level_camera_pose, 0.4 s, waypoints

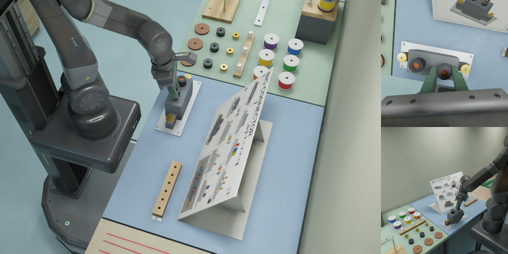R -48 1066 852, 21 98 -1, -5 0 -100, 30. Base. Camera 1188, 0 83 56, 100 0 0
R488767463521598499495500400030 B500500500

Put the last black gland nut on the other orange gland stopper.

R488768463522597498495499400000
